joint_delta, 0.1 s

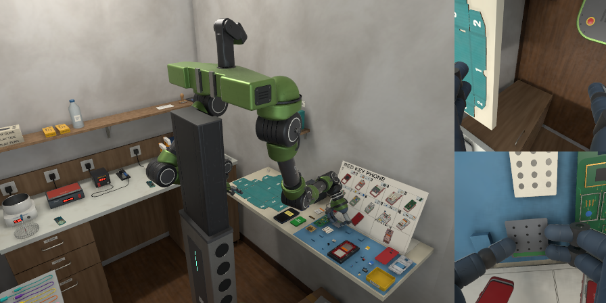R joints -16 17 65 -40 -95 -72, 543 -162 921, 0 -3 -100, 0 100 -3, 28, tips 0 -23 129, 12 22 131, -12 22 131. L joints 8 -56 137 0 -94 0, 161 232 1010, 45 6 -89, -88 -13 -45, 126, tips 0 75 145, 12 -74 147, -12 -74 147. Torso joints 831. Base. Camera -585 -946 1931, 49 77 -41, 83 -55 -6

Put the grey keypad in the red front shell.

R526420625492485447485t500502499i500499499m500498499 L495499500500501505500 B500500500
